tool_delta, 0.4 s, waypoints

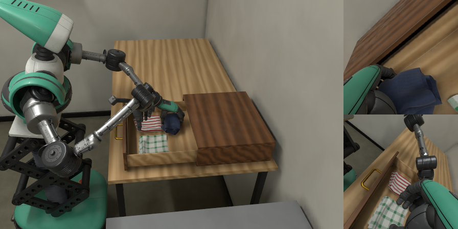R -110 762 978, -1 100 1, -12 -1 99, 37, tips 15 21 124, 21 73 125, 4 73 125, -13 73 121, -28 75 109. L 25 929 1195, 12 99 3, -98 12 -12, 58, tips 15 -10 124, 21 -84 125, 4 -83 125, -12 -82 122, -28 -83 110. Base. Camera 967, 1 59 81, 100 -2 0

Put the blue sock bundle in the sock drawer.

R500501500500500500499t500500500i500499500m500500500r500500500l500500500 L501500496500500500510t500507500i500493500m500492500r500491500l500494500 B500500500
